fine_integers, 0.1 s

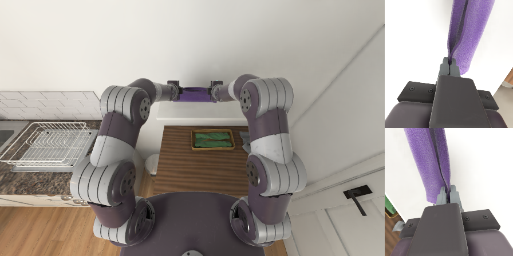R 674 -107 530, 84 12 -53, 54 1 84, 11. L 678 79 528, 83 -15 -54, -54 1 -84, 7. Base. Head 0 52. Camera 19 0 1019, 61 0 -79, 0 -100 0
67358,-10672,52971,15785,16986,9964,1129,67772,7947,52769,-15774,17259,-10169,657,0,0,0,9,9084

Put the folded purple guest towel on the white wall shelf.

70829,-10781,52351,15799,16933,9829,796,71152,8043,52161,-15856,17265,-9977,434,-12,-16,0,15,9082
